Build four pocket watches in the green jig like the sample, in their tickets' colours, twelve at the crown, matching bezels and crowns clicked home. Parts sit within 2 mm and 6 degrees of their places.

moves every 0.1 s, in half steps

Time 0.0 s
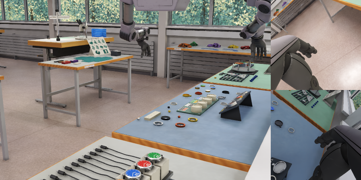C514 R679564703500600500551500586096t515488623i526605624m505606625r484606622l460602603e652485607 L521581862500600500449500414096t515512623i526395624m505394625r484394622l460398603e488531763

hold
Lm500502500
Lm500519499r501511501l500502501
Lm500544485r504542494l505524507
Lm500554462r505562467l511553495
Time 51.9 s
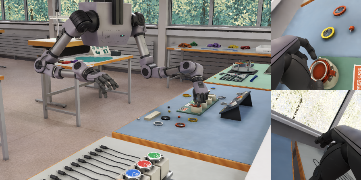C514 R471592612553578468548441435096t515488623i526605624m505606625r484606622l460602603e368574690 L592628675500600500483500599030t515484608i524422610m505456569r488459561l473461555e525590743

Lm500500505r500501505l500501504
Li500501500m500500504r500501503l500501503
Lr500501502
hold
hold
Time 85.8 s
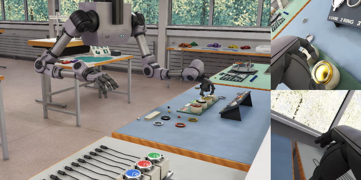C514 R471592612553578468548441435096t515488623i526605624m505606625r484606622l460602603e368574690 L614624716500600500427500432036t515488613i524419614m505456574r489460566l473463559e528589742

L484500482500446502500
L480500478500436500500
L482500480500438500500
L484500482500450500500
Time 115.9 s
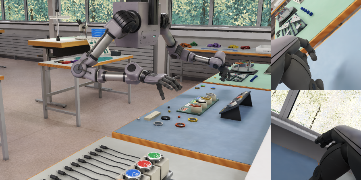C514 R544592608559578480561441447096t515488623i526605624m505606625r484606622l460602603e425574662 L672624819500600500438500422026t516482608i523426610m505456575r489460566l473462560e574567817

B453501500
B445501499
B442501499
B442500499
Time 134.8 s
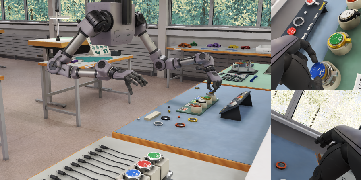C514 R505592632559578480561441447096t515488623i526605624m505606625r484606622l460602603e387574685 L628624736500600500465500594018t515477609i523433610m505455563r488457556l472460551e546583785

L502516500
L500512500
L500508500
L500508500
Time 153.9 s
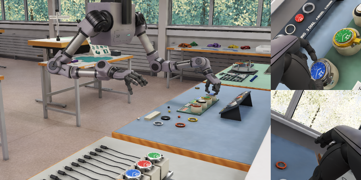C514 R505592632559578480561441447096t515488623i526605624m505606625r484606622l460602603e387574685 L628628736500600500441500581026t515482609i523426609m505456569r488459561l473462557e540587783

Lr500501504l500500502
Lm500500502
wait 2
L500498500
L500494500
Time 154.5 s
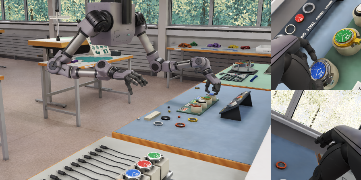C514 R505592632559578480561441447096t515488623i526605624m505606625r484606622l460602603e387574685 L628628736500600500441500581026t515482609i523426609m505456574r489460566l473462559e540587783

L500488500
L500484500
L499486508
L498488520
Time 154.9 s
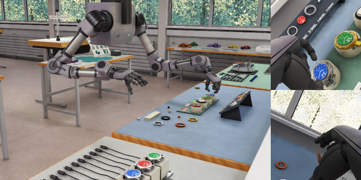C514 R505592631559578480561441447096t515488623i526605624m505606625r484606622l460602603e387574685 L628625737500600500441500581026t515482609i523426609m505456574r489460566l473462559e540587784

L498494542500502500500
L498498566
L495500592
L493500610500502500500
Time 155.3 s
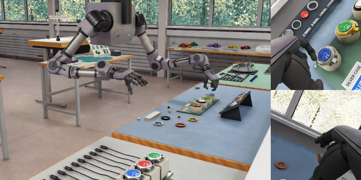C514 R505592631559578481561441447096t515488623i526605624m505606625r484606622l460602603e387574685 L628624748500600500441500581026t515482609i523426609m505456574r489460566l473462559e540586799

L495502618
L494500622500502500500
L494500622
L494500622498502502500
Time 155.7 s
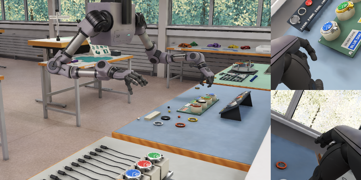C514 R505592632559578481561441447096t515488623i526605624m505606625r484606622l460602603e387574685 L626624777501600501443500582026t515482609i523426609m505456574r489460566l473462559e538576827

L494500620498502502500
L494500620500502500500
L492500620500502500500
L493500618500502500500
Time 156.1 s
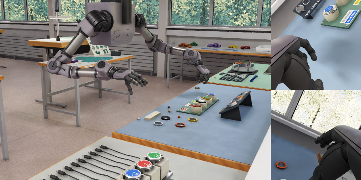C514 R505592632559578481561441447096t515488623i526605624m505606625r484606622l460602603e387574685 L625624800500600500444500583026t515482609i523426609m505456574r489460566l473462559e538555849

L496500602500502500500
L496500582
L497500556
L499500534
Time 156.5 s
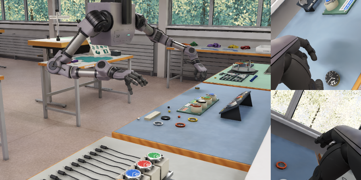C514 R505592632559578481561441447096t515488623i526605624m505606625r484606622l460602603e387574685 L624624822501600500445500583026t515482609i523426609m505456574r489460566l473462559e540541856

L498500516500502502500
hold
hold
hold
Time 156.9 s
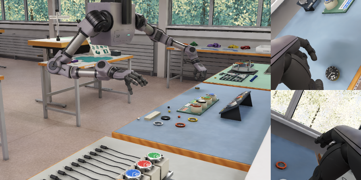C514 R505592632559578480561441447096t515488623i526605624m505606625r484606622l460602603e387574685 L624624824500600500446500584026t515482609i523426609m505456574r489460566l473462559e541540856

L496522496500498500500
L493542491500496500500
L489552487500496500500
L491548489
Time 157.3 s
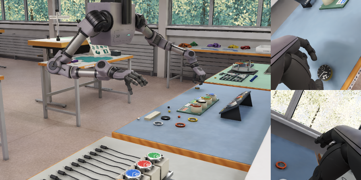C514 R505592631559578480561441447096t515488623i526605624m505606625r484606622l460602603e387574685 L622633822500600500444500583026t515482609i523426609m505456574r489460566l473462559e538549853

L496536496500498498500
L498522498
L500512500
L500508500
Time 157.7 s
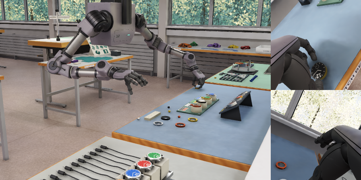C514 R505592632559578480561441447096t515488623i526605624m505606625r484606622l460602603e387574685 L622638822500600500443500582026t515482609i523426609m505456574r489460566l473462559e537554850

hold
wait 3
Lt501497500i500502500
Lt501494500i500505500
hold
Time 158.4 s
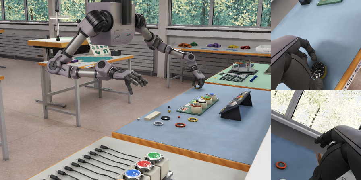C514 R505592632559578480561441447096t515488623i526605624m505606625r484606622l460602603e387574685 L622638822500600500443500582022t516479609i523428609m505456574r489460566l473462559e537555850

Li500505500
Li500505500
Lt500499500i500505500
Lt500501499i500501499
Lt500498498i500503498m500500498r500500498l500500498
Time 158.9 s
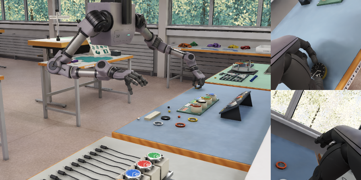C514 R505592632559578480561441447096t515488623i526605624m505606625r484606622l460602603e387574685 L622638822501600500443500582018t516478609i523433610m505456574r489460566l473462559e537555850

Lt500496498i500503498m500500497r500500497
Lt500495499i499505499m500500497r500500497l500500497
Lm500500497r500500497
Lt501495499m500500497r500500497l500500498
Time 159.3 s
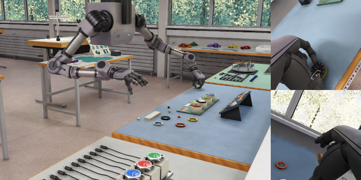C514 R505592632559578480561441447096t515488623i526605624m505606625r484606622l460602603e387574685 L622638822501600500443500582017t515477609i523433610m505456571r489460562l473462556e537555850

Lm500500497r500500497l500500498
hold
L500496500m500500497r500499497l500499498
L500490500
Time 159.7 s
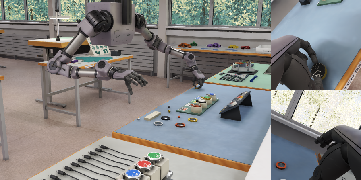C514 R505592631559578480561441447096t515488623i526605624m505606625r484606622l460602603e387574685 L622638822500600500443500582017t515477609i523433610m505456567r489460559l473462554e537554850

L500482500m500500497r500499498l500499498
L502474498500498502500
L507458489500492502500m500499498r500499499l500499498
L514450475500482500500
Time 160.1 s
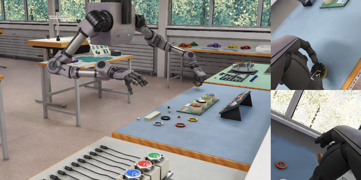C514 R505592632559578480561441447096t515488623i526605624m505606625r484606622l460602603e387574685 L622633821500600500442500581017t515477609i523433610m505456564r488459557l473461552e537549853

L527452454500468500500
L537460431500456500500
L547478414500446500500
L553492407500438498500
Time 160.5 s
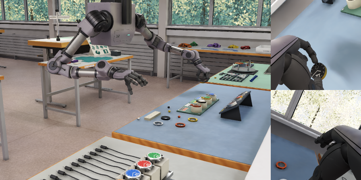C514 R505592632559578480561441447096t515488623i526605624m505606625r484606622l460602603e387574686 L628624810499600500423499564018t515477609i523433610m505455563r488458556l472460551e536557849

L558498399500432498500
L560500397500430498500
L556500403500434500500
L545500414502446500500
